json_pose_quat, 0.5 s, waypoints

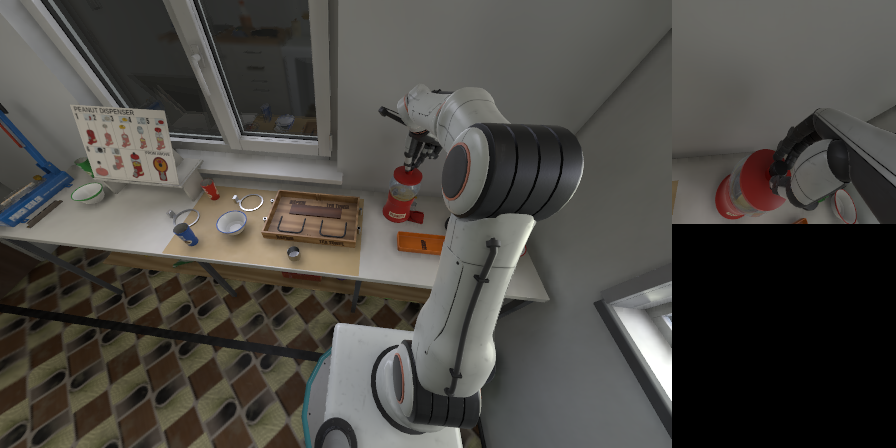R 745 -43 1062, 0 1 -100, 78 -63 -1, 21, tips 21 44 177, 34 88 179, 9 86 177, -14 61 79, -31 59 72. Base. Camera 16 164 1589, 61 7 -79, 11 -99 0
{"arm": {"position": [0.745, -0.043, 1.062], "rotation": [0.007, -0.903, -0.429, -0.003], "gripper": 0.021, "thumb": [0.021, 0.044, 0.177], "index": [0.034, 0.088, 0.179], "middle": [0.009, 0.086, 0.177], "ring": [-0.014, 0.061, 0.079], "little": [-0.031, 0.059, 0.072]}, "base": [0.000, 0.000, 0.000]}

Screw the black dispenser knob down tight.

{"arm": {"position": [0.746, -0.043, 1.062], "rotation": [-0.002, -0.998, -0.070, 0.002], "gripper": 0.008, "middle": [0.009, 0.085, 0.177], "ring": [-0.014, 0.062, 0.079]}}
